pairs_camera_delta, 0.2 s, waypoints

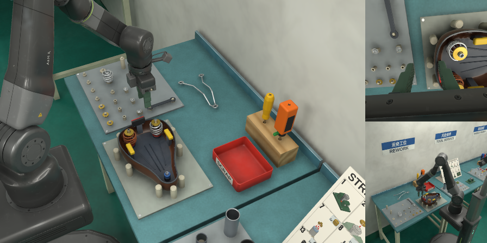R -125 -73 1278, 1 70 72, 46 63 -62, 42. Base. Camera 1002, -1 -70 -72

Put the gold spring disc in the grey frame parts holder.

position x=-21 y=+35 z=-33 rotation rx=-0.2 ry=-0.1 rz=-0.1 | base forward=+0 left=+0 turn_left=+0.0
